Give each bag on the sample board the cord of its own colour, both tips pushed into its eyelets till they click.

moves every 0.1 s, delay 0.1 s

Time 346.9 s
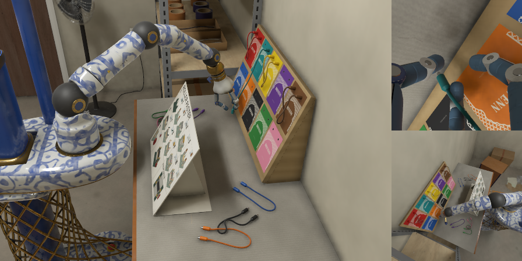C534 R538720622537593505592463512034t500475647i522513647m478513647e457623577

hold
hold
hold
hold
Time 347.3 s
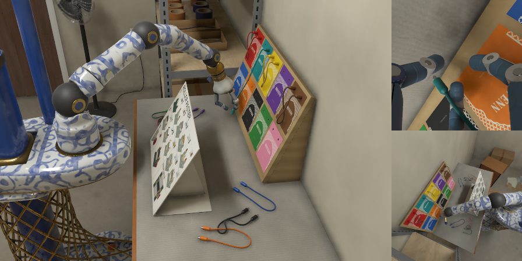C534 R538720622537593505592463512034t500475647i522513647m478513647e457623577

hold
hold
hold
hold
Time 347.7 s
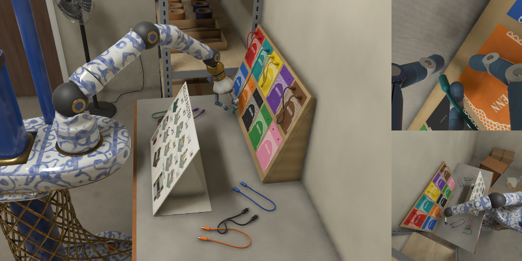C534 R538720622537593505592463512034t500475647i522513647m478513647e457623577

hold
hold
hold
hold
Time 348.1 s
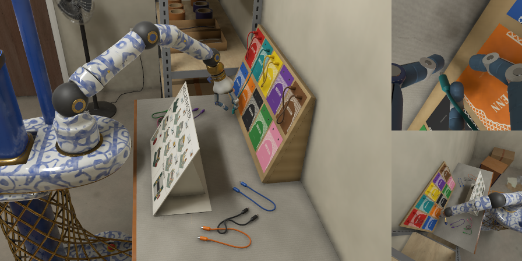C534 R538720622537593505592463512034t500475647i522513647m478513647e457623577

hold
hold
hold
hold
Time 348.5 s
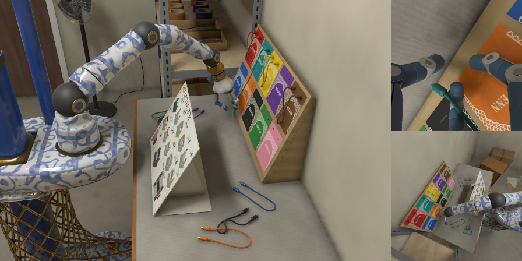C534 R538720622537593505592463512034t500475647i522513647m478513647e457623577

hold
hold
hold
hold
